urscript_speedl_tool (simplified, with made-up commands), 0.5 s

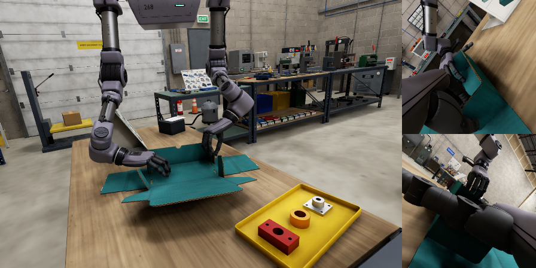R -181 381 735, 47 88 -1, 88 -47 4, 59, tips 123 11 37, 24 86 126, 5 85 125, -14 86 121, -36 86 110. L 23 327 798, -9 97 -22, 98 13 16, 9, tips 15 -35 125, 22 -61 125, 5 -57 126, -12 -61 121, -30 -59 109. Base. Camera 378, -2 30 95, 100 7 0

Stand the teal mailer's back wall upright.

right: speedl(in_tool([0.000, 0.000, 0.000, 0.00, 0.00, 0.00]), a=5)
right: rq_move(102)
right: set_thumb([0.000, 0.000, 0.000])
right: set_index([0.000, 0.000, 0.000])
right: set_middle([0.000, 0.000, 0.000])
right: set_ring([0.000, 0.000, 0.000])
right: set_little([0.000, 0.000, 0.000])
left: speedl(in_tool([0.000, 0.000, 0.000, 0.00, 0.00, 0.00]), a=5)
left: rq_move(255)
left: set_thumb([0.000, -0.002, -0.001])
left: set_index([-0.001, 0.014, 0.000])
left: set_middle([0.000, 0.007, 0.000])
left: set_ring([0.001, 0.014, 0.000])
left: set_little([0.002, 0.009, 0.000])
set_base([0.000, 0.000, 0.000])
